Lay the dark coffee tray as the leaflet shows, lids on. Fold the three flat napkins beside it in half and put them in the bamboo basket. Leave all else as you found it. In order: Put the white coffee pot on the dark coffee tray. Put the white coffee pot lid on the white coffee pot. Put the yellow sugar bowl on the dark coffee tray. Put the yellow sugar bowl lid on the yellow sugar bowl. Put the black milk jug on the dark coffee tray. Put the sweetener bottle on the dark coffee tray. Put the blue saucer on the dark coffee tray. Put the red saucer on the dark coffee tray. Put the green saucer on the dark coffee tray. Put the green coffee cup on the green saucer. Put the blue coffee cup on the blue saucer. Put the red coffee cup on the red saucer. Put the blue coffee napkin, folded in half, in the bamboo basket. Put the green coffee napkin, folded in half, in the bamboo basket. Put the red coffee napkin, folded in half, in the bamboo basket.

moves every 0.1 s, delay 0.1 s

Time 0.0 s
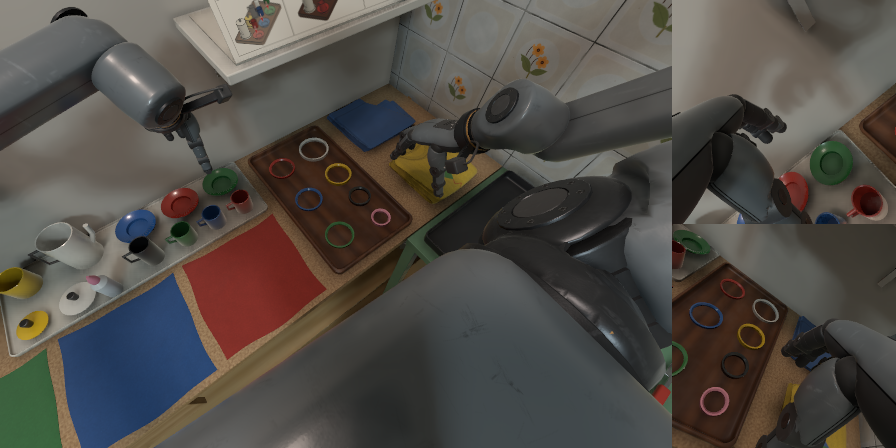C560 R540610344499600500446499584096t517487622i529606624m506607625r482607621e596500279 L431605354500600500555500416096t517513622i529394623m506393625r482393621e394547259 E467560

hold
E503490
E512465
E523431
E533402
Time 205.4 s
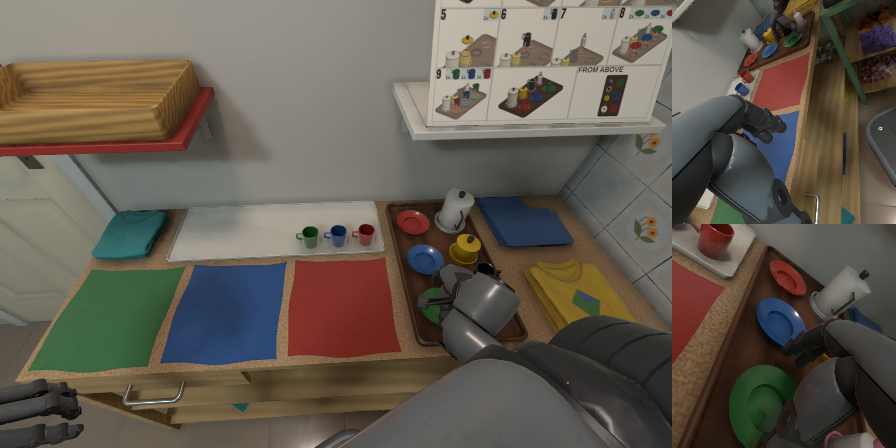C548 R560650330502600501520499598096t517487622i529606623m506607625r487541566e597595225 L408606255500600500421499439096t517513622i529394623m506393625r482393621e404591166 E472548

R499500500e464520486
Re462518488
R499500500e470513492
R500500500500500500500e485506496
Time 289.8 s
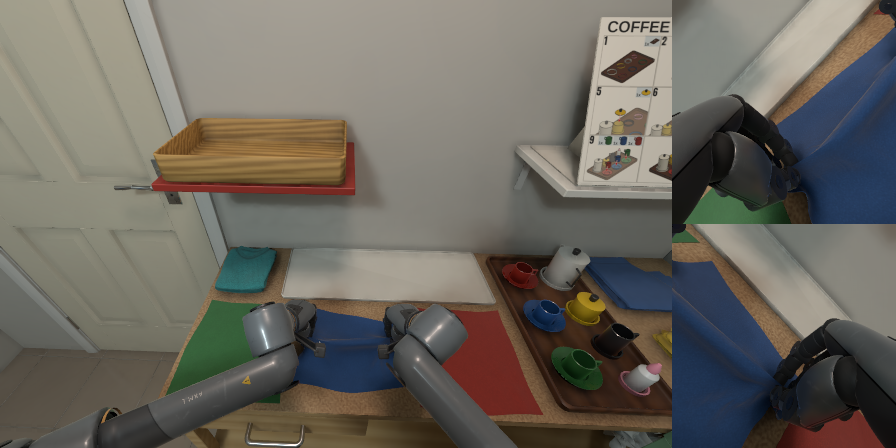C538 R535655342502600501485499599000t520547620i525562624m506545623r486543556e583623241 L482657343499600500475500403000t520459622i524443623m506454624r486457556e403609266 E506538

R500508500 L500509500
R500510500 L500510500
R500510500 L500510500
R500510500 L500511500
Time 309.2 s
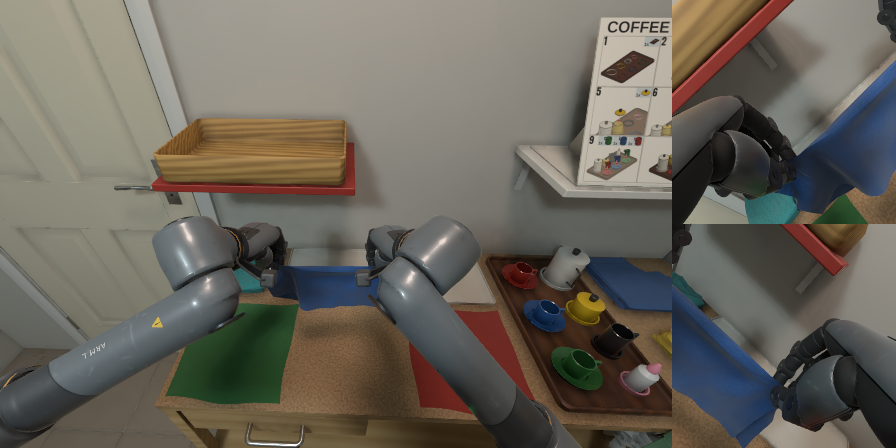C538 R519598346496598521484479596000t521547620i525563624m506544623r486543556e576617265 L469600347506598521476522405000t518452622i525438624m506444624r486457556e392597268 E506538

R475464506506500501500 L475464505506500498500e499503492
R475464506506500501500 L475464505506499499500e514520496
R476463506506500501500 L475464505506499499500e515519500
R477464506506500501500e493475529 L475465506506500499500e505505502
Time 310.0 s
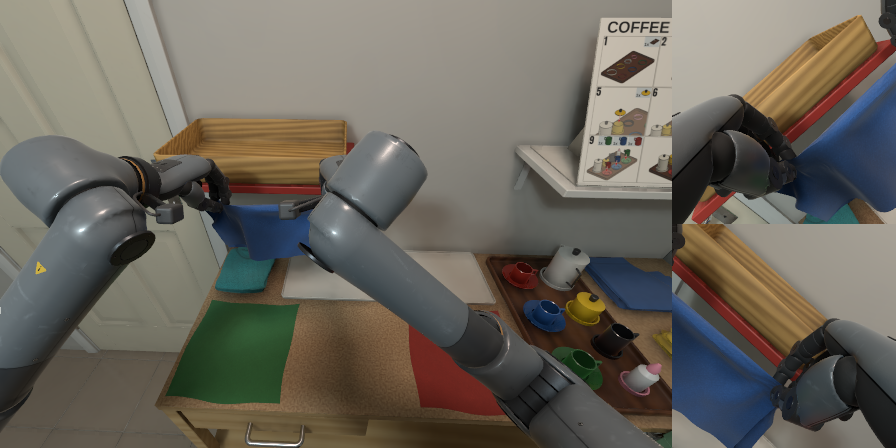C538 R498567352494592538485462591000t521547620i525563624m506543622r486543556e565599289 L448569353510592537477539411000t518452622i525439624m506444624r486457556e392598267 E506538

R481464508505500501500e495467520 L480464507506499499500
R482465508505500502500e495467518 L480465507505499499500
R483467508505500501500e491472514 L481467507504500499500
R484470508505500501500e493472512 L483470507504500499500
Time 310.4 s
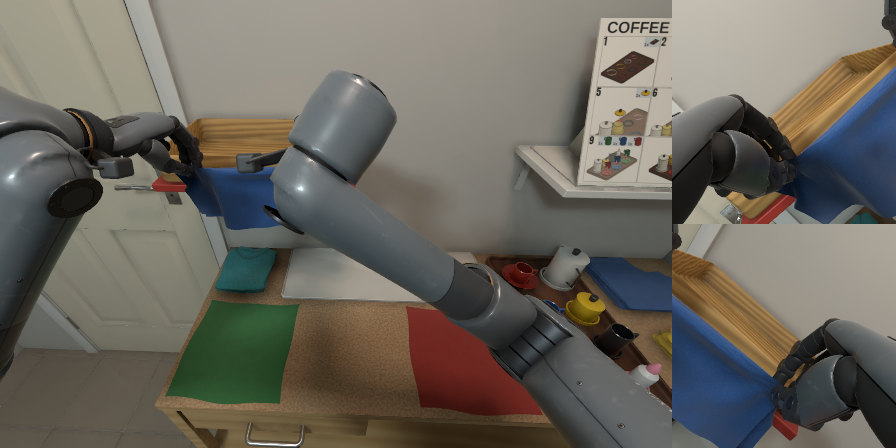C538 R490551355493589545485455588000t521548620i525563624m506543622r486543556e562584298 L439553356512589545479546414000t518452622i525439624m506444624r486457556e391594271 E506538

R488477506504500501500e500475509 L487477505504500499500
R493484504e501482506 L491485503
R498492502 L496492501
L499497500501500500500
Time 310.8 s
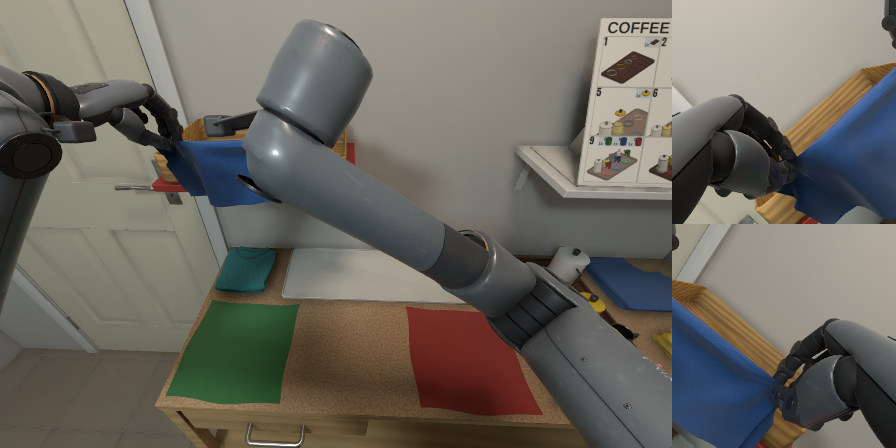C538 R485542357492587549486451586000t521548620i525563624m506543622r486543556e559573303 L434545358513587548479550416000t518452622i525439624m506444624r486457556e391589275 E506538

hold
R501501501501500500500
hold
hold
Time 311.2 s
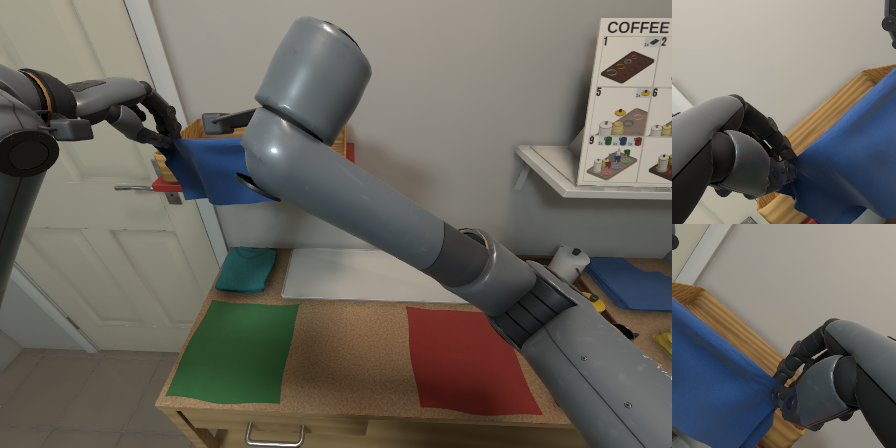C538 R485542358492587549486450585000t521548620i525563624m506543622r486543556e560573303 L434544358513586549479550416000t518452622i525439624m506444624r486457556e391590275 E506538

hold
hold
hold
hold
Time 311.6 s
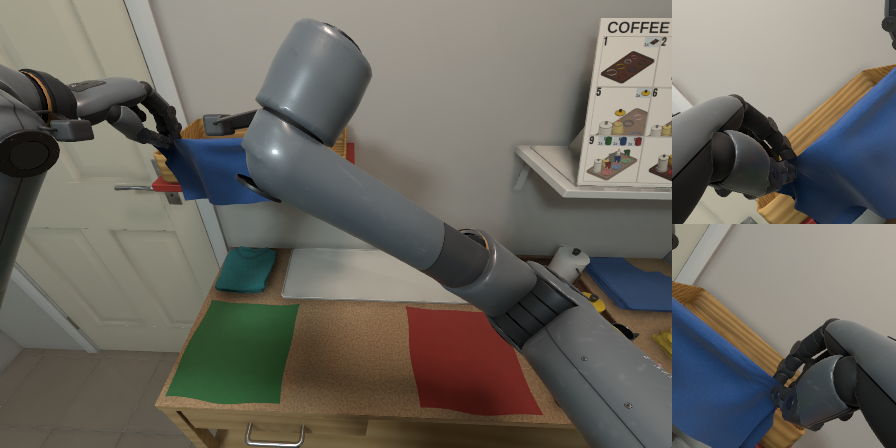C538 R485542358492587549486450585000t521548620i525563624m506543622r486543556e560573303 L434544358513586549479550416000t518452622i525439624m506444624r486457556e391590275 E506538

hold
hold
hold
R502500505499500500500 L501500506499500501500
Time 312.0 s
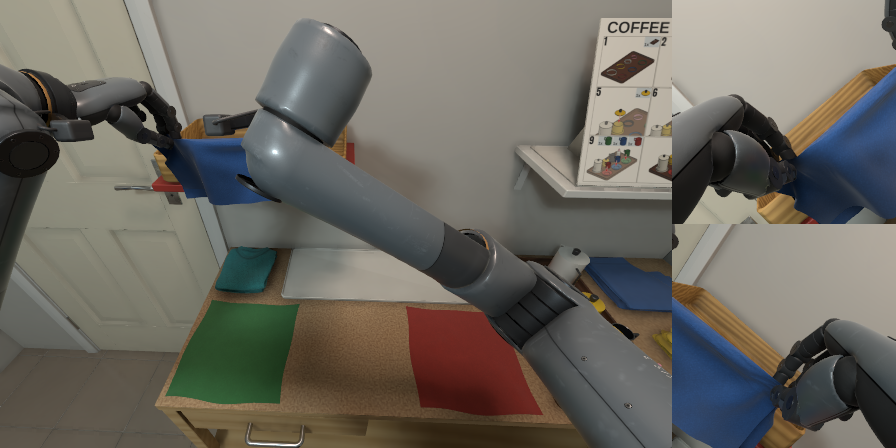C538 R485542358492587549486450585000t521548620i525563624m506543622r486543556e560573303 L434544358513586549479550416000t518452622i525439624m506444624r486457556e391590275 E506538

R502501511 L502500513
R502502519498500500500 L502501520498500501500
R502502526497499500500 L502502526497500501500
R501502529497499500500 L502502530497500501500
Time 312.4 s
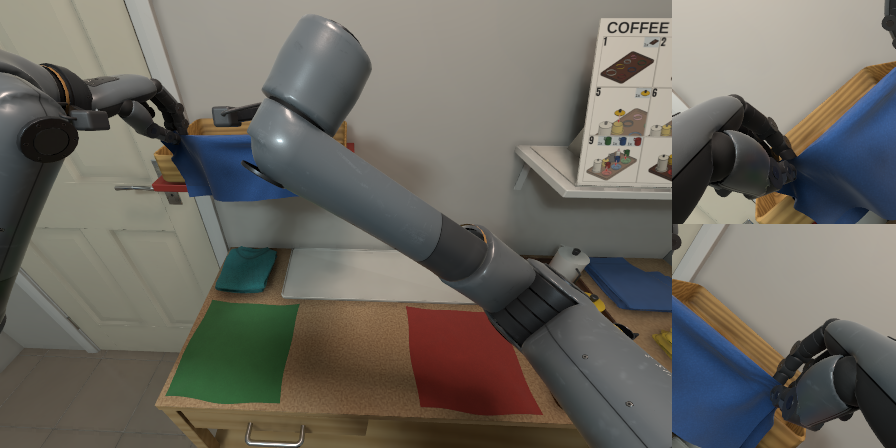C538 R485543363492588547485452587000t521548620i525563624m506543622r486543556e559573303 L435545365512588546478548415000t518452622i525439624m506444624r486457556e391587278 E506538

R501503530497500500500 L501503530497500501500
R502506529497500500500 L501505528497500501500
R501508526497500500500 L501507526497500500500
R501511524497500500500 L501510525497500501500
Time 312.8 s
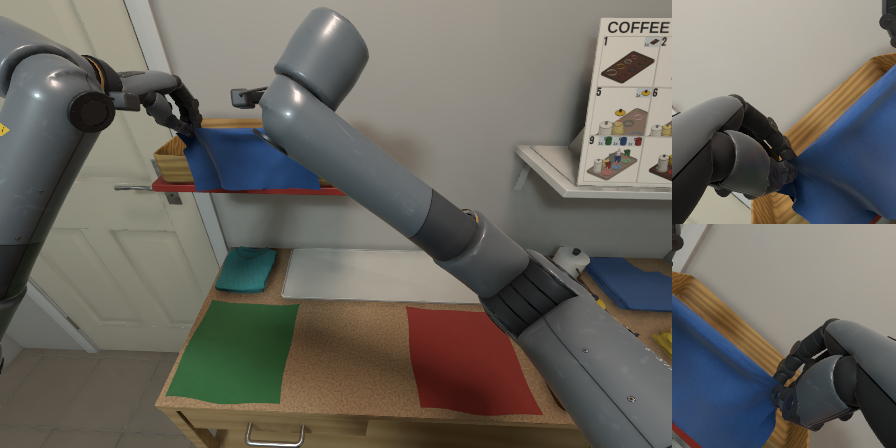C538 R486545377493590542485457589000t521548620i525563624m506543622r486543556e557569304 L435547378511591541478543412000t518452622i525439624m506444624r486457556e393581285 E506538

R501513523496500500500 L501513523497500501500
R501515521496500500500 L501515521497500501500
R501516519496500500500e499496501 L501515519496500501500
R501516518497500499500e502492502 L501515518496500501500
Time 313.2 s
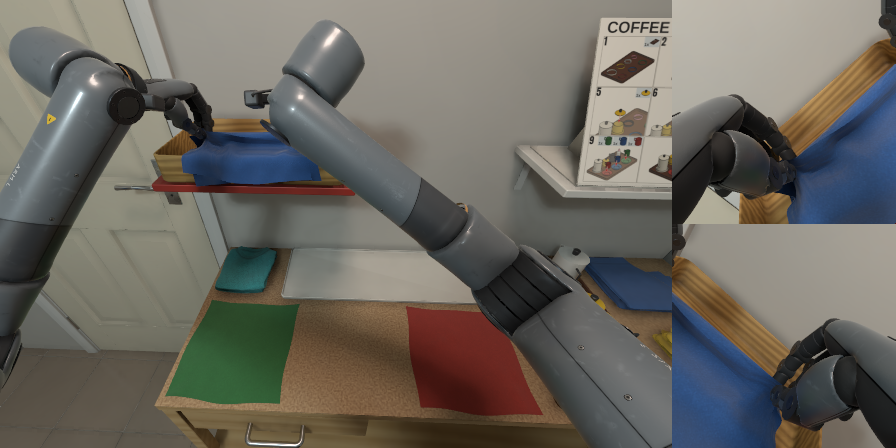C538 R486550385493593537485462591000t521548620i525563624m506543622r486543556e555568304 L435552386509593537477538410000t518452622i525439624m506444624r486457556e395579288 E506538

R502515519497500499500e503489502 L502514518497500501500
R502513519496500500500e500490501 L502513519497500501500
R501513519496500500500e494492501 L501512519497500501500
R500511519497500500500e495488502 L501511519497500501500
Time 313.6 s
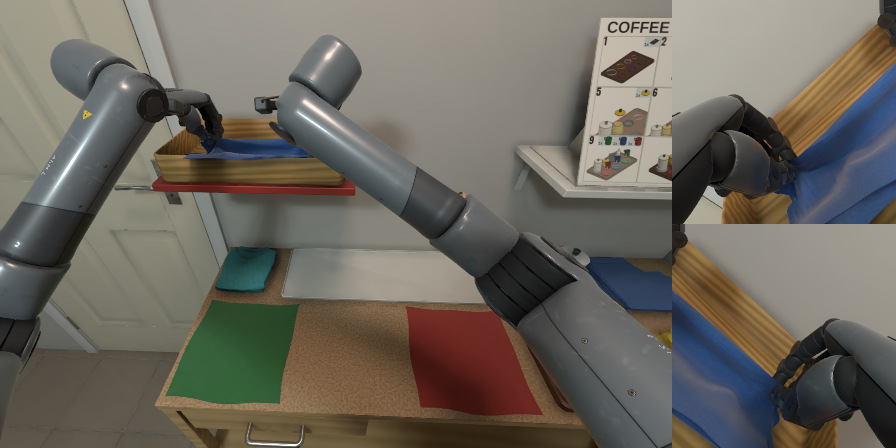C538 R486556393494595532484468593000t521548620i525563624m506543622r486543556e555564305 L436558394508595531477532408000t518452622i525439624m506444624r486457556e398578293 E506538

R500510519498500500500e496485503 L501509519497500501500
R502507519498500500500 L501508519498500501500
R502507519498500500500 L501507519498500501500
R501507518498500500500 L501506518498500500500
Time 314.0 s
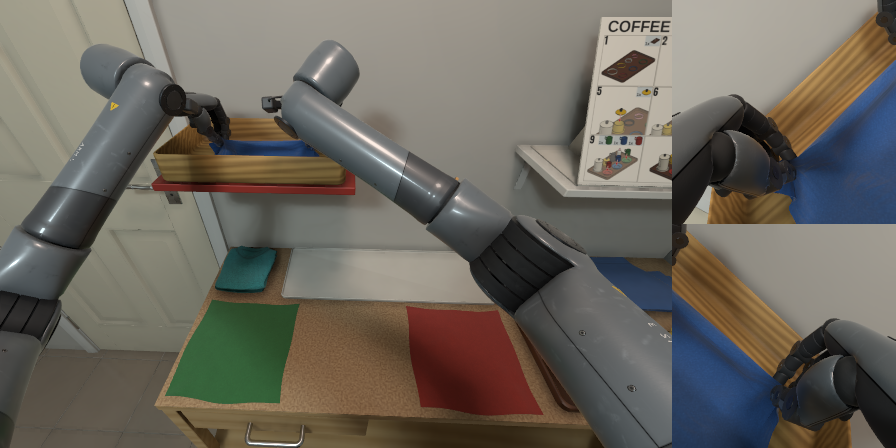C538 R487560401495596528484472595000t521548620i525563624m506543622r486543556e553558305 L436562403507596527476528407000t518452622i525439624m506444624r486457556e403575297 E506538

R501506517498500499500 L501506517498500500500
R501505515498500499500 L501506515498500501500
R501505512 L500504511
R501503508499500500500 L500502508
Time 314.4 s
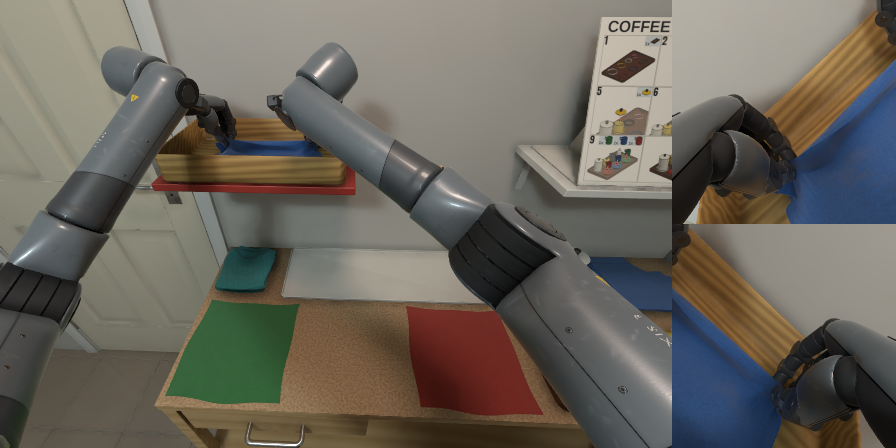C538 R487563409496597524484475596000t521548620i525563624m506543622r486543556e544553305 L436565410506597524476524406000t518452622i525439624m506444624r486457556e408572303 E506538

R500501504 L500501505500500500500
R500500502 L500500502
hold
hold
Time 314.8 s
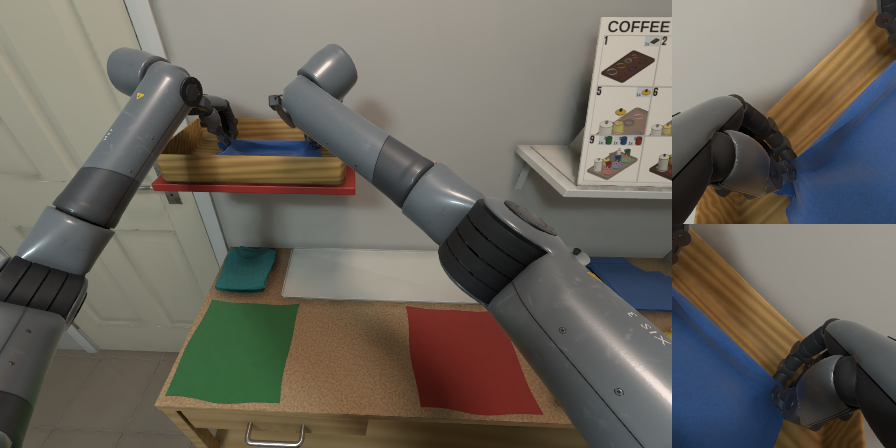C538 R487564410496597524483476596000t521548620i525563624m506543622r486543556e542552304 L436566412506597524476524406000t518452622i525439624m506444624r486457556e409571303 E506538

hold
R500499501501500501500t499512494i499489497m500495496r500500501 L500499501501500500500t502481490i499510497m500511494r500500501
R500498502503500501500t498499500i500496499m500507500r500499505 L501499502502500500500t500497497i500503499m500502497r500501505
R500498502504501501500t496483503i500504500m500519502r500497507 L501499502503500499500t499516501i500495501m500491500r500503507
R501499503504501501500t496477504i501506500m500524503r500499506 L501499503504500499500t499523502i501492501m500487501r500501505
R501498503504500500500t496474504i501507501m500525503r500500506 L500498503504500499500t499525502i501491501m500486501r500500506
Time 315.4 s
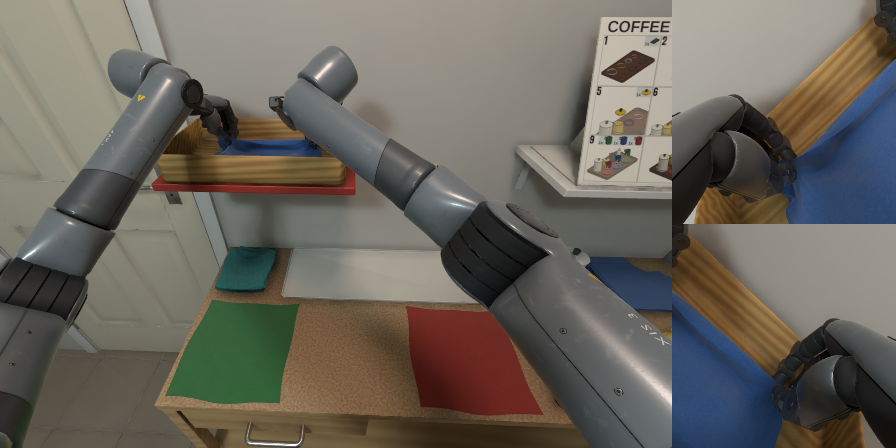C538 R487563411495596528484472595000t520541621i525564624m506553622r487541562e543554305 L436565413507596527476528407003t518459622i525437624m506441623r487459562e409572303 E506538

R500498503504500500500t498486502i500504501m500514501r500500504 L500498503504500499500t500513501i500496501m500493501r500500504
R500499502503500501500t500496500m500504500 L500499502503500499500t500504500i500499500m500498500
R500499502503500501500t500501500 L500499502503500499500
Lt500499500
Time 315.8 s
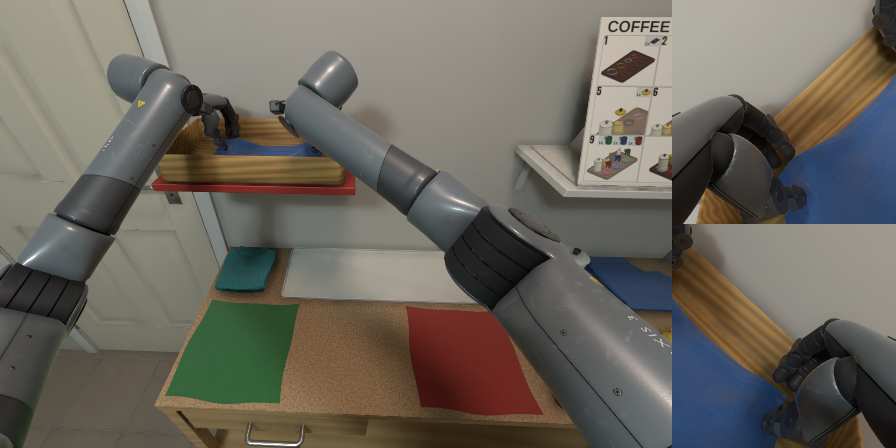C538 R487562413494595532485467593031t517523624i526569625m506571624r487541566e544555305 L436565414508595531477532408030t517477624i526431625m506430625r487459566e409573303 E506538

hold
R500497500501500500500 L500497500
R500494501502500500500 L500494501501500500500
R501491502502500500500 L500491502502500500500
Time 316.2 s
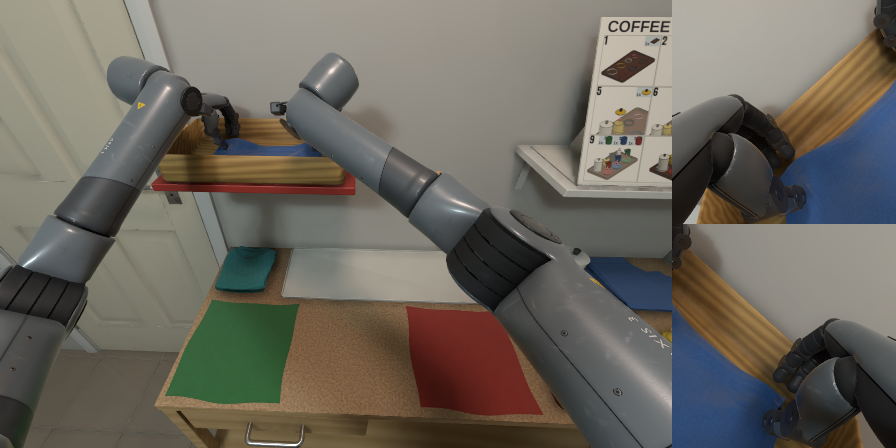C538 R487562413494594535485465592029t517524624i526569625m506569624r487540566e545555305 L436564414509594533477534409028t517476624i526431625m506431625r487460566e409573303 E506538

R501490502502500500500 L500490502503500499500
R501488501503500501500 L500488501503500499500
R501486500503500501500 L500487499503500500500
R501484497 L500484497502500500500
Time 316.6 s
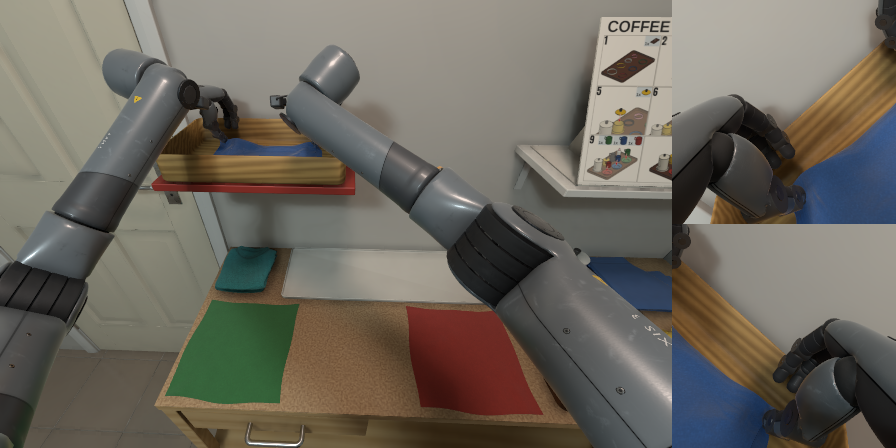C538 R487558414493592537485462591029t517524624i526569625m506569624r487540566e545554305 L436560415509593536477538410028t517476624i526431625m506431625r487460566e409573303 E506538

R500483494501500500500 L499482494
R500481491 L499480491501500499500
R500479489501500500500 L499479488
R500479484500499500500 L499480484
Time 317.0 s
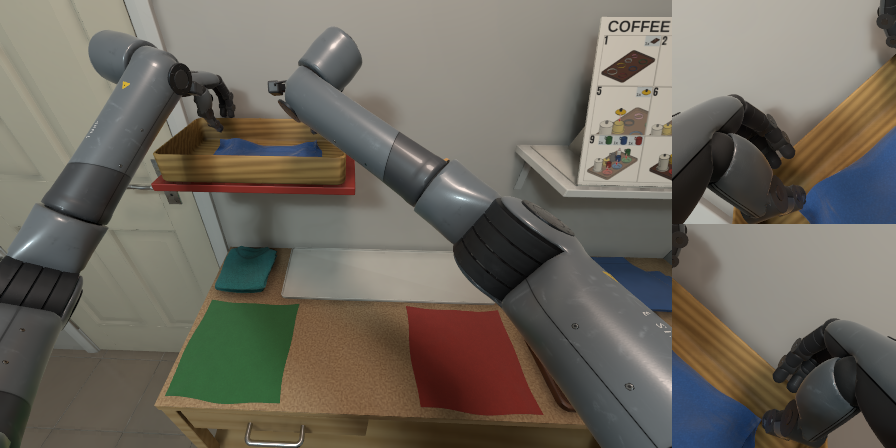C538 R487551412493592539485460591029t517524624i526569625m506569624r487540566e546552305 L436552413510592538477540411028t517476624i526431625m506431625r487460566e408570303 E506538

R500481480e512495501 L499481481499500501500
R500483479498500500500e512495501 L499483479498500501500
R499484480 L499484479
R500489484498500499500 L499489484498500500500
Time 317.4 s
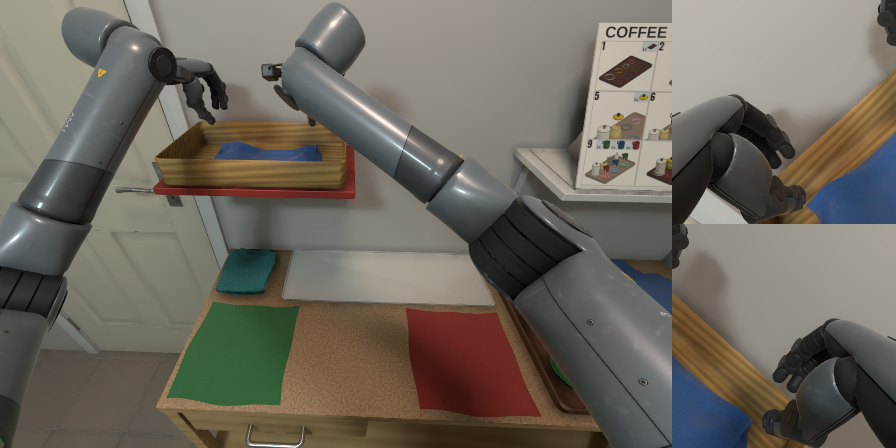C538 R487544404493592539485460591029t517524624i526569625m506569624r487540566e551551306 L436546406509592538477539411028t517476624i526431625m506431625r487460566e405569301 E506538

R499489490 L499489490
R500496495 L500496495
R500499498
hold
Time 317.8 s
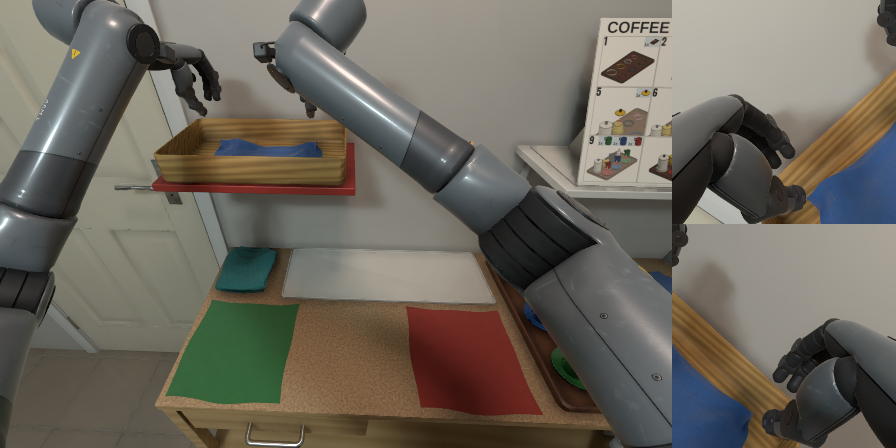C538 R487538399494592538485462591029t517524624i526569625m506569624r487540566e553549306 L435541400509593536477538410028t517476624i526431625m506431625r487460566e404567301 E506538

L500500500
R500500498t500498500i500503500m500502501 L500500498t500503500i500497500m500497500
R499499489t500494500i501506500m500506501 L499499489t500506500i501494500m500494500
R498498480m500505500 L498498478
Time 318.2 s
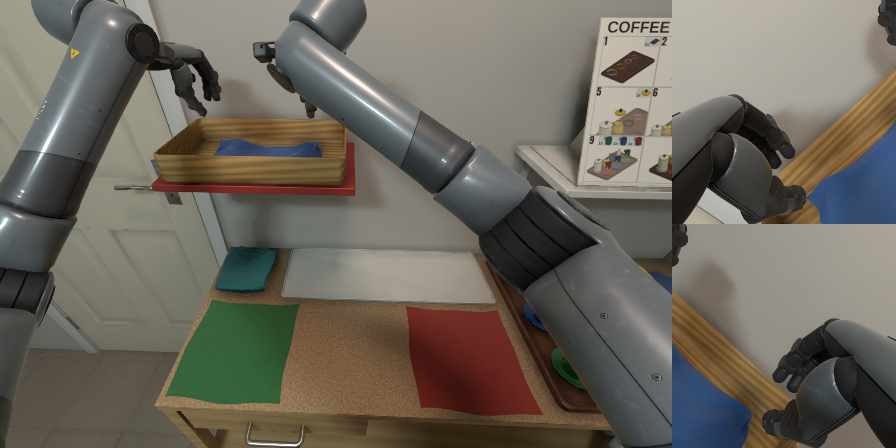C538 R487539399493593537485462591029t517524624i526570625m506570624r487540566e553550306 L435541400509593536477537410029t517476624i526430625m506430625r487460566e403568300 E506538

R498497473 L497497471501500500500
R498497469 L497497468
R498497468501500500500 L497498469501500499500
R498498469 L497498470501500499500
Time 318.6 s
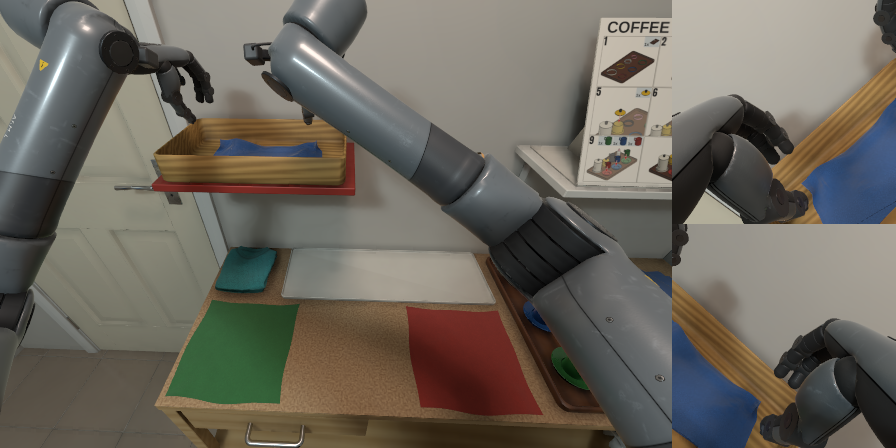C538 R486538388493592538485461591040t517519624i526575625m506575624r487540566e557553306 L434540389509592537477539411040t517481624i526425625m506425625r487460566e398571295 E506538

R499497472501500500500 L498498472501500500500
R499498476 L498498475
R499499485 L499499485500500500500
L500499495
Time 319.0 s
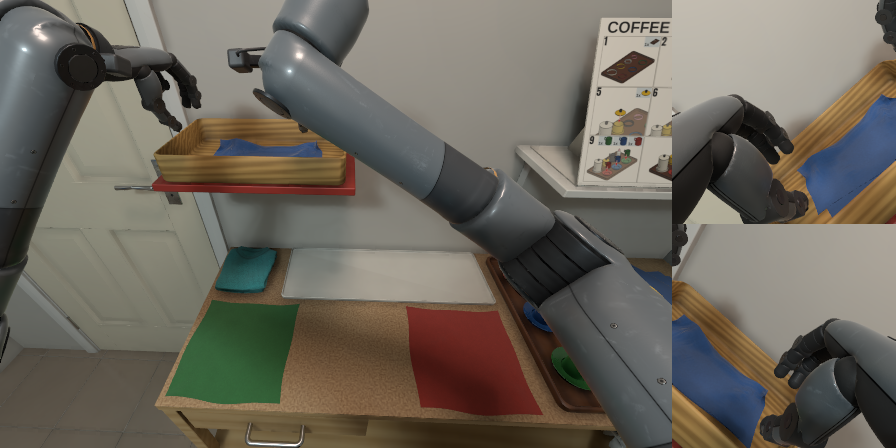C538 R485537376493591540485460590040t517518624i526575625m506575624r487540566e561557305 L433539377510591539478540411040t517481624i526425625m506425625r487460566e394575289 E506538

hold
hold
hold
R500499499 L501501506498500500500
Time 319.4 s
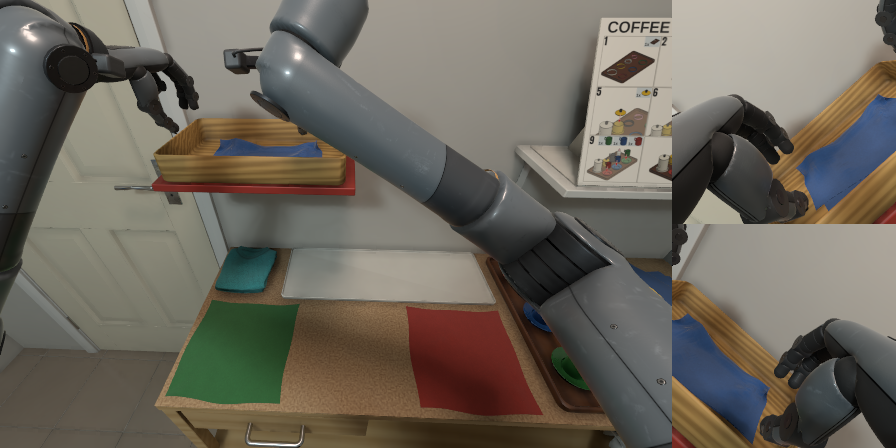C538 R485537375493592539485460590040t517518624i526575625m506575624r487540566e561557305 L433539376510591539478540411040t517481624i526425625m506425625r487460566e393576288 E506538

L501502513497500501500
L503503522495500502500
L504506530492500502500
L505508535491501502500
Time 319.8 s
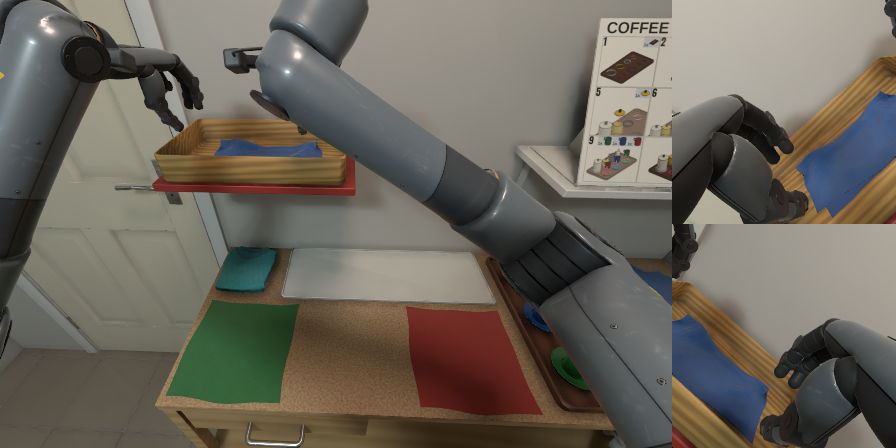C538 R485537375493592539485460590040t517518624i526575625m506575624r487540566e561557306 L434540381508593535477536409040t517482624i526425625m506425625r487460566e395572292 E506538

L506511535491501503500
L506515533491500503500
L505519530490499504500
L504524527491500504500
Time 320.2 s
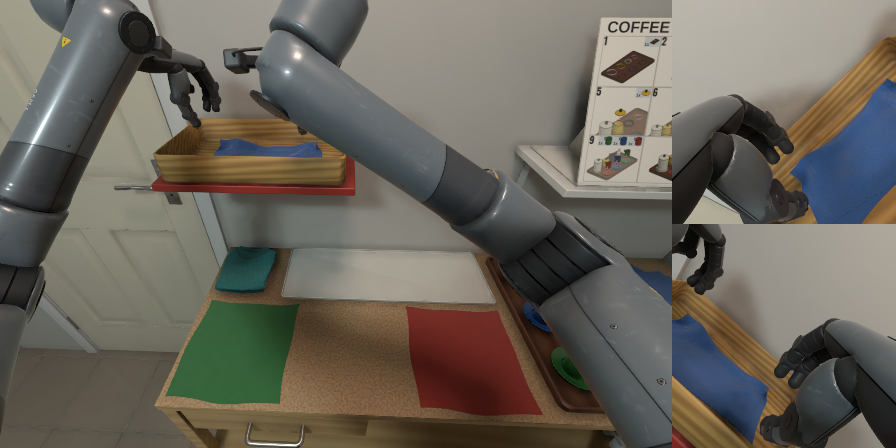C538 R485537375493592539485460590040t517518624i526575625m506575624r487540566e560557305 L435545395505598521476521405040t517481624i526425625m506425625r487460566e403564301 E506538

L504527523492500503500
L503530515494500502500
L501530507496500502500
L500525502
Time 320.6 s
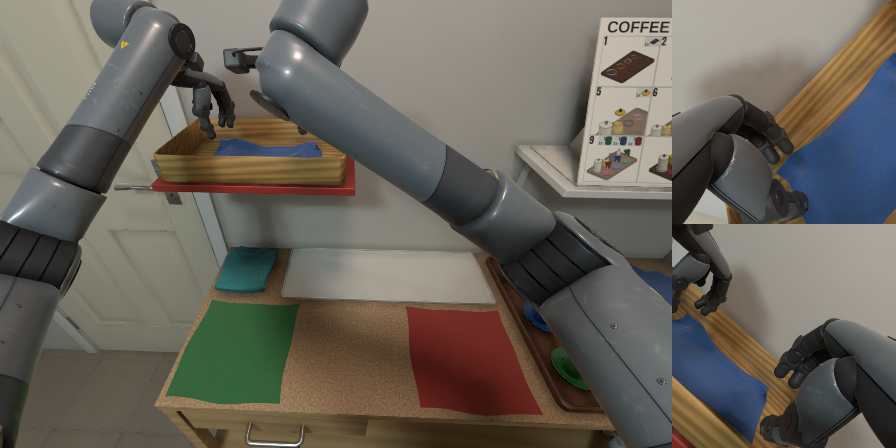C538 R485537375493592539485460590040t517518624i526575625m506575624r487540566e560557305 L437556405501600508475508403040t517481624i526425625m506425625r487460566e411561307 E506538

L500517501499500500500
L500509500
hold
hold
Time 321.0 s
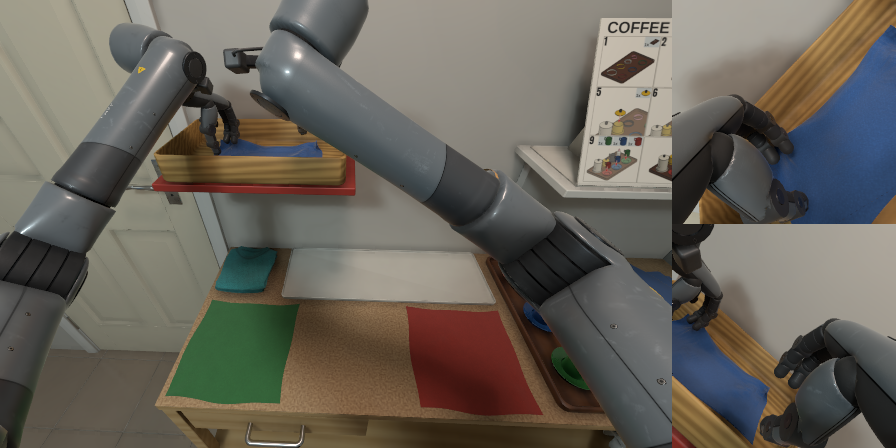C538 R485537375493592539485460590040t517518624i526575625m506575624r487540566e561557305 L437565406500600505475505403040t517482624i526425625m506425625r487460566e411565306 E506538

hold
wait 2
L501500500
L501502500
L500504500
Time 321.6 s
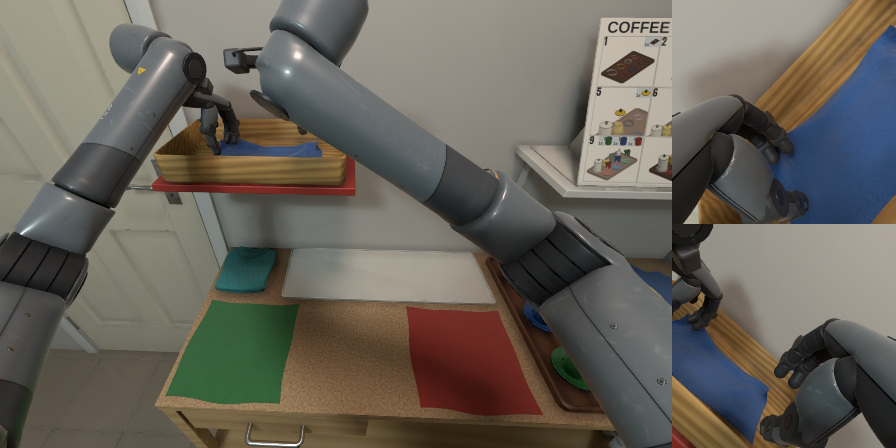C538 R485537375493592539485460590040t517518624i526575625m506575624r487540566e561557305 L437565406500600505475505403040t517482624i526425625m506425625r487460566e411565306 E506538

L500505499
L500505499
L500505500
L500504500
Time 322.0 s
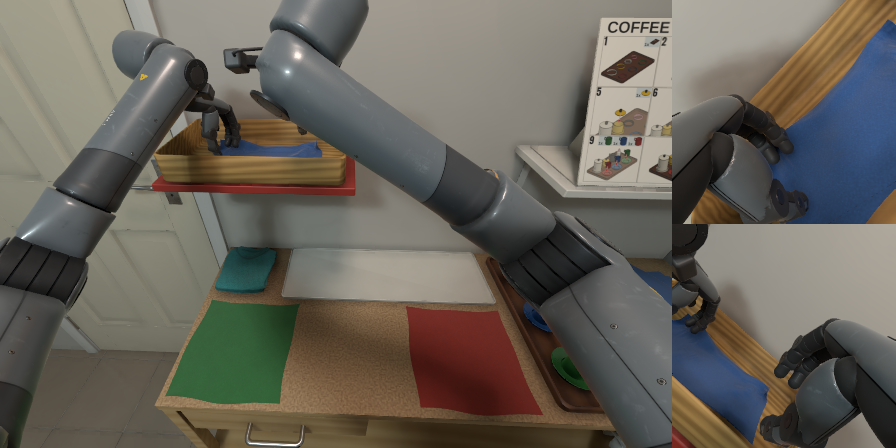C538 R485537375493592539485460590040t517518624i526575625m506575624r487540566e561557305 L437567405500600505475505403040t517482624i526425625m506425625r487460566e411566306 E506538

L500504500
L500504500
L500505500
L500500500
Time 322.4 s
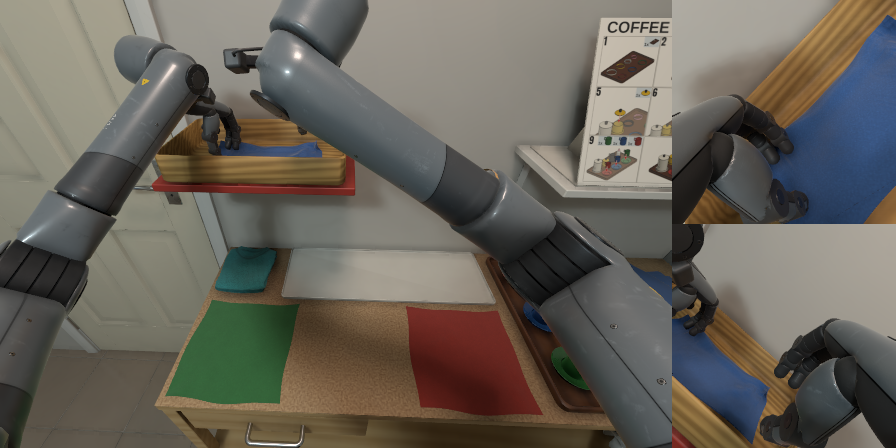C538 R485537375493592539485460590040t517518624i526575625m506575624r487540566e560557305 L437568406500600506475505403040t517481624i526425625m506425625r487460566e410567305 E506538

hold
hold
L500500500
hold
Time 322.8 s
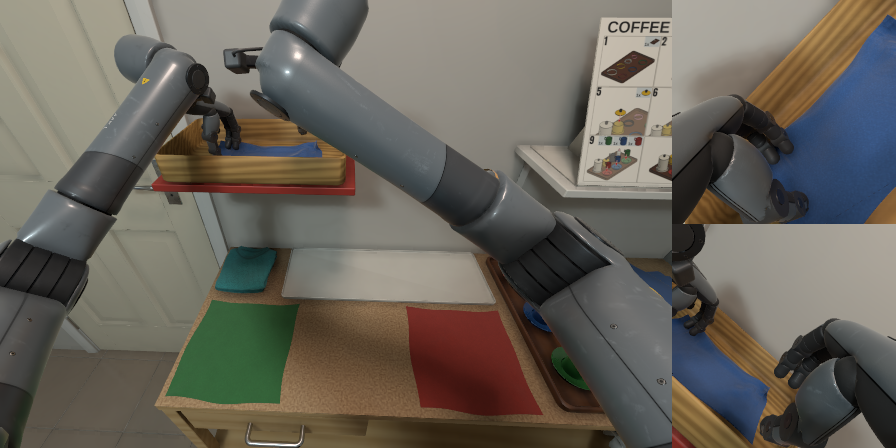C538 R485537375493592539485460590040t517518624i526575625m506575624r487540566e560557305 L437568406500600505475505403040t517482624i526425625m506425625r487460566e410567305 E506538

hold
Lt499500500
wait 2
L500501500
hold
L500501499
L501502498
L501502497
L502501495t501501500
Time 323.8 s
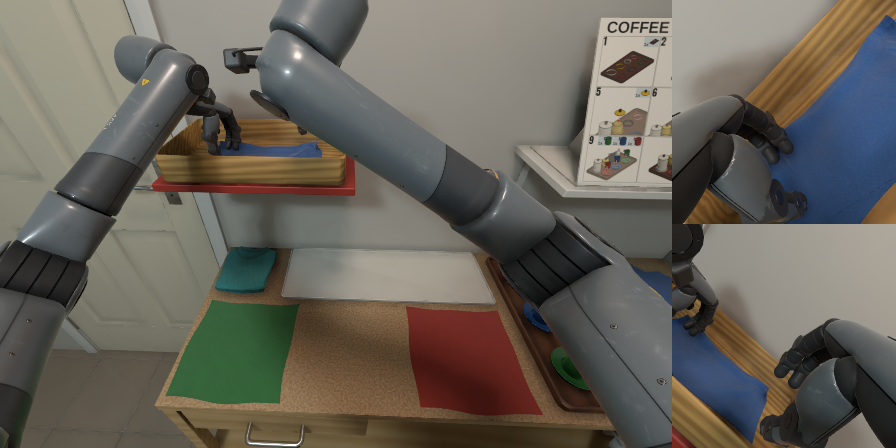C538 R485537375493592539485460590040t517518624i526575625m506575624r487540566e560557305 L437568405500600505475505403039t516481623i526425625m506425625r487460566e410567305 E506538

L503501494
L503502494
L503501494
L503501494t502502501
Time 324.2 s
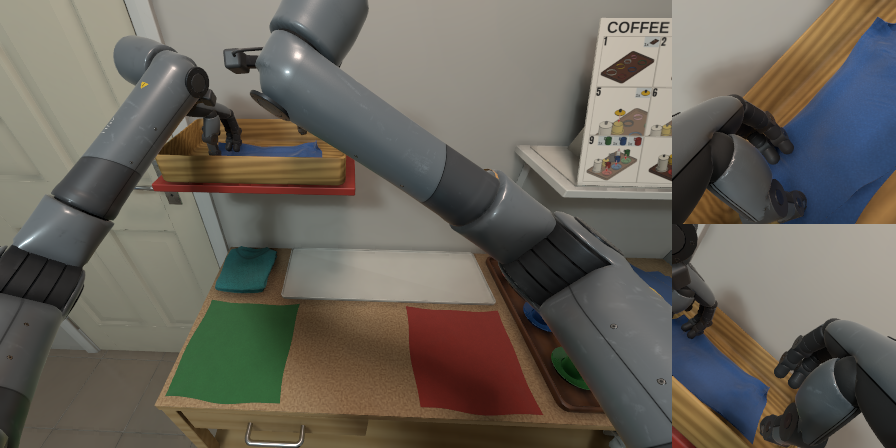C538 R485537375493592539485460590040t517518624i526575625m506575624r487540566e560557305 L438568403500600505475505403039t516480623i526425625m506425625r487460566e409568304 E506538

L503501494
L502502494t501502501
L502502494t501503500
L502502496
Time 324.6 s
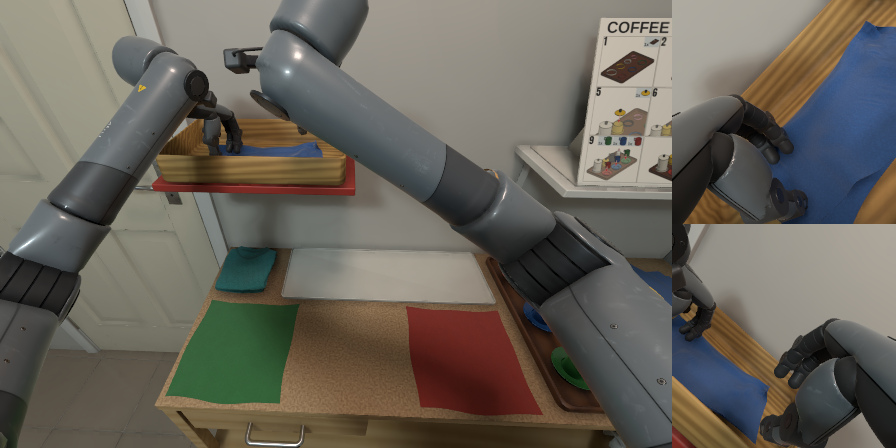C538 R485537375493592539485460590040t517518624i526575625m506575624r487540566e560557305 L439568400500600505475505403039t517480624i526425625m506425625r487460566e408569303 E506538

L502502497
hold
hold
L500501500t501503501
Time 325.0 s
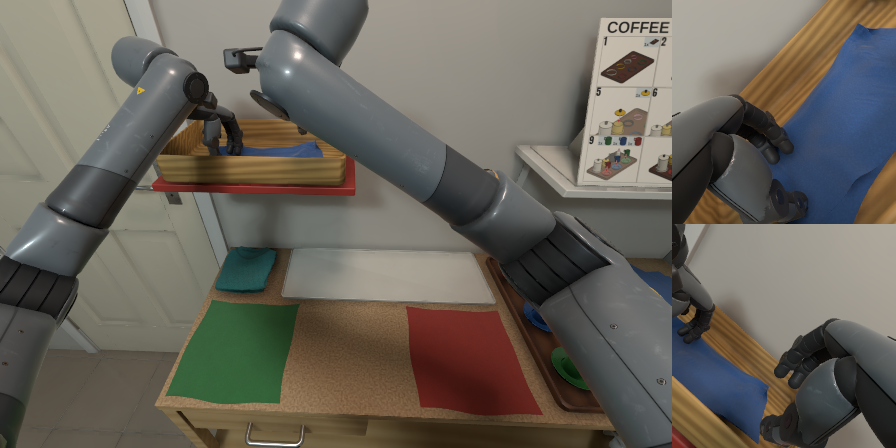C538 R485537375493592539485460590040t517518624i526575625m506575624r487540566e560557305 L440568399500600505475505403040t517481623i526425625m506425625r487460566e407570303 E506538

L500501501
L499501503
L498502504
L498502506t499500500
L497501507
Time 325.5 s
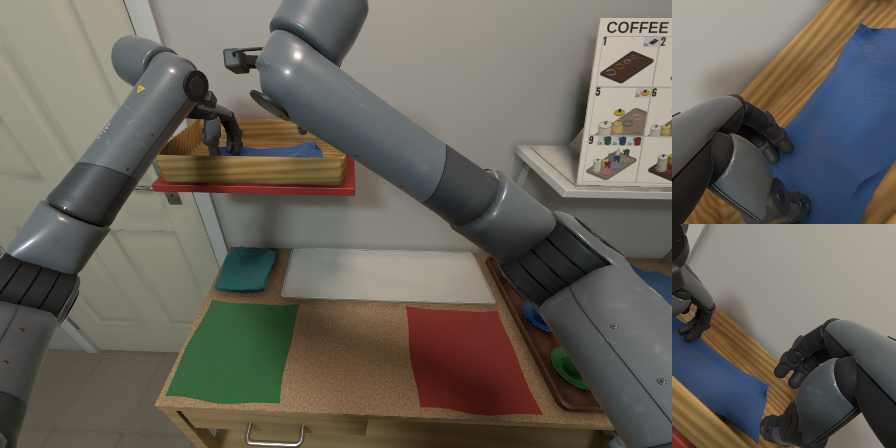C538 R485537375493592539485460590040t517518624i526575625m506575624r487540566e560557306 L439568400500600505475505403043t518484624i526425625m506425625r487460566e407570303 E506538

L497501509
L497501509t499498499
L497501508
L498501507t499497499
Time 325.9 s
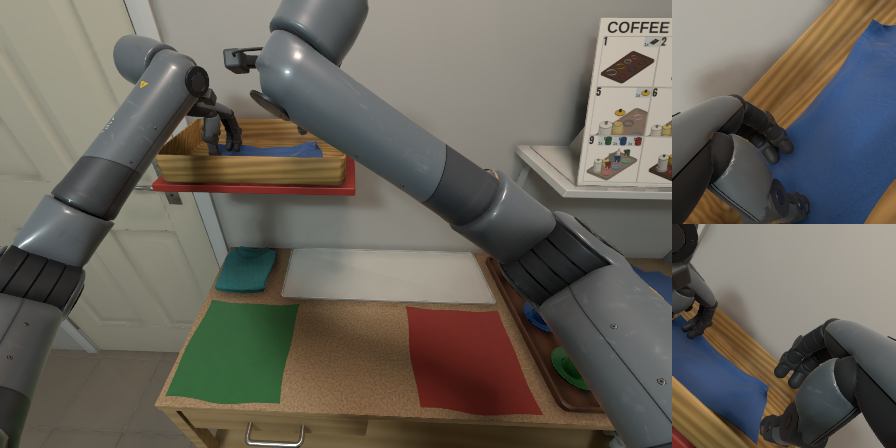C538 R485537375493592539485460590040t517518624i526575625m506575624r487540566e560557305 L438568403500600505475505403042t517483624i526425625m506425625r487460566e409568305 E506538

L498500506
Lt500498500
hold
L500500500
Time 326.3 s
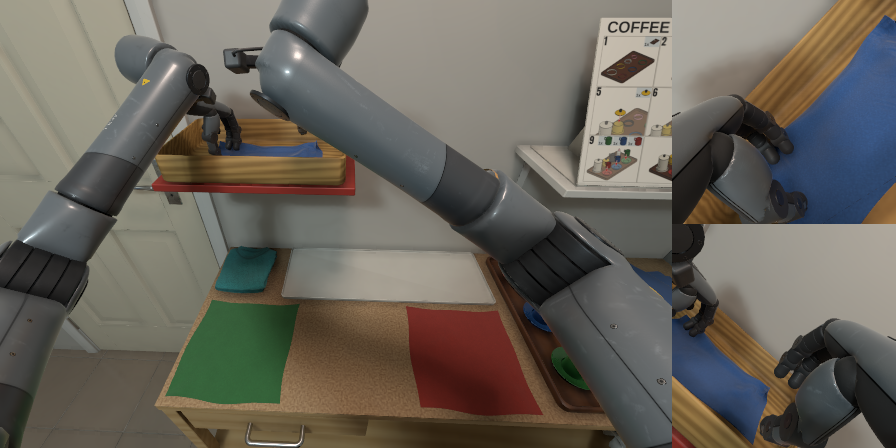C538 R485537375493592539485460590040t517518624i526575625m506575624r487540566e560557305 L437568405500600505475505403039t516481623i526425625m506425625r487460566e410567305 E506538

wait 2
L500496500501500500500
L499488499502500499500t501500500
L499476497505500498500
L498466494508500497500t500501500
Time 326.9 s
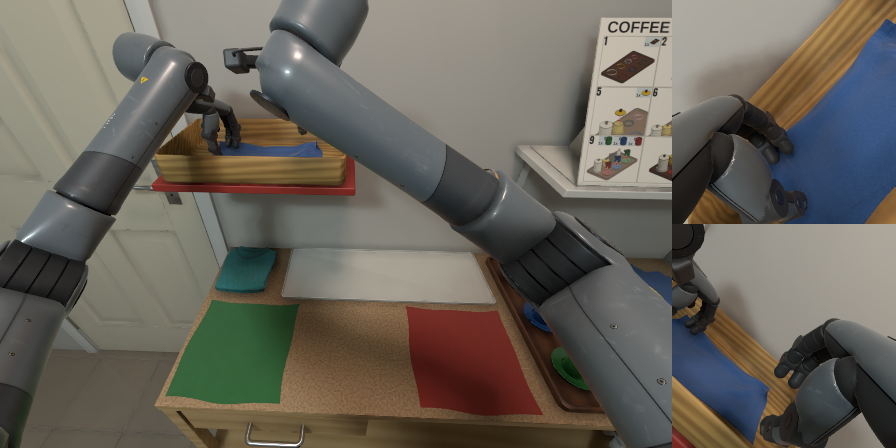C538 R485537375493592539485460590040t517518624i526575625m506575624r487540566e560557305 L437566405500600507475506403039t517481623i526425625m506425625r487460566e410566305 E506538

L497462486510500497500
L495464476512500496500
L494469467513500496500
L493474462513500497500
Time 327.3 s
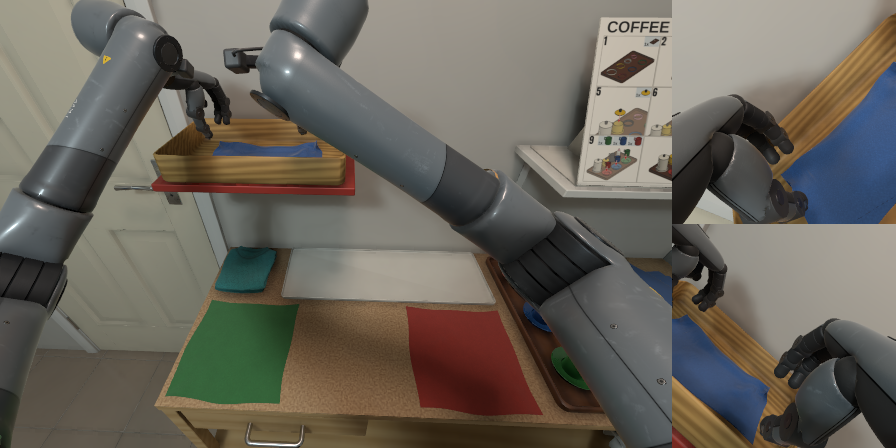C538 R485537375493592539485460590040t517518624i526575625m506575624r487540566e560557305 L436551400505598521476522405040t517481623i526425625m506425625r487460566e405567302 E506538

R499500495 L493483459510500497500
R498502488501500500500 L493493456507500498500
R496503477503500500500 L493499454505500498500
R494505467503500500500 L493502453504500498500
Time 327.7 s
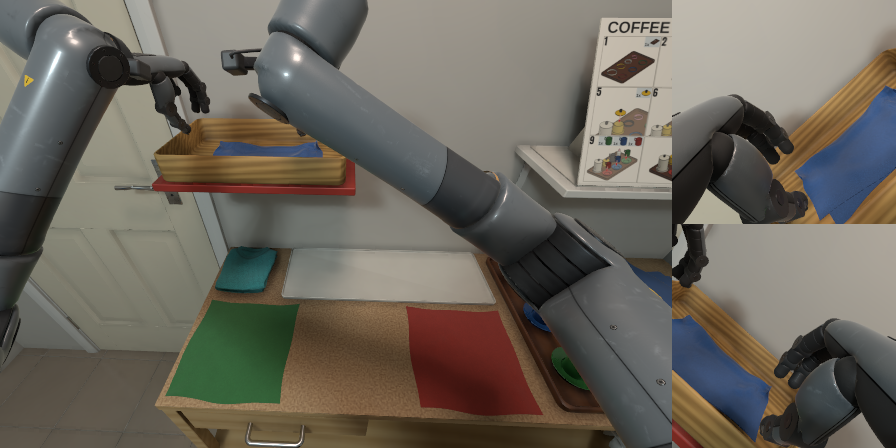C538 R485538371493591540485459590040t517518624i526575625m506575624r487540566e561559305 L433543380509592538477539411040t517481623i526425625m506425625r487460566e393577287 E506538

R493508461503500500500 L492504454503500499500
R491513460503500500500 L491507455503500499500
R491523467500500500500 L490515459
R491533478497500499500 L490526466498500500500
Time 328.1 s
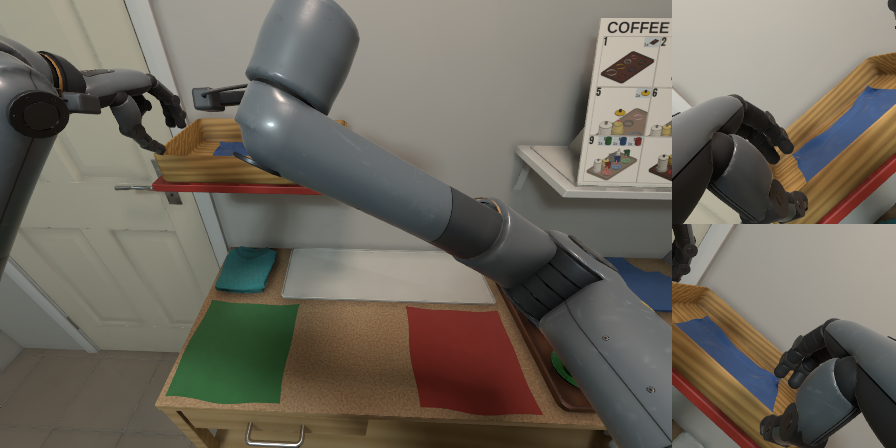C538 R482541357492589545485455588040t517518624i526575625m506575624r487540566e562564305 L430544363510590543478544413040t517481623i526425625m506425625r487460566e390585278 E506538

R490540488495500499500e500518496 L490536477496500501500
R491543494493500499500e500516496 L490542487494500501500
R492545495493500499500e500517495 L490545492493500501500
R492544495493500498500 L490545494493500502500
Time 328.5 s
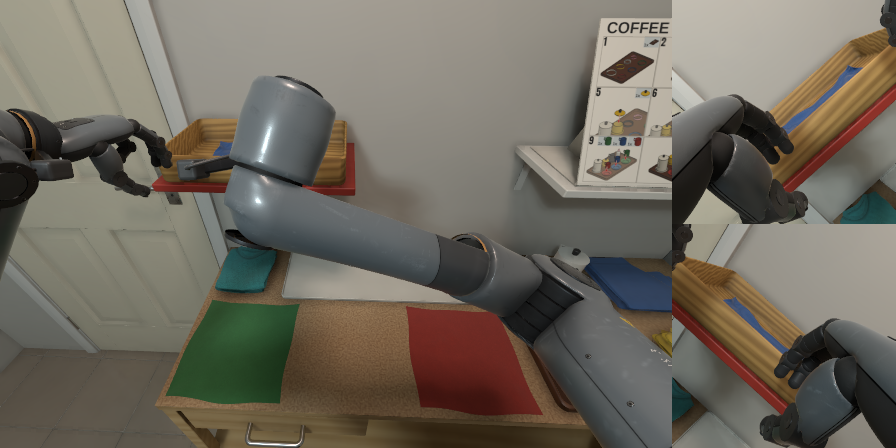C538 R477560350493592538484462591040t517518624i526575625m506575624r487540566e562574302 L426561352510592539478540411040t517481623i526425625m506425625r487460566e391599262 E506538

R492543494494500499500 L491544495493500502500
R492543494494500499500 L492544495493500502500
R493544496494500499500 L492545496493500502500
R494544497493500499500 L493545497493500502500
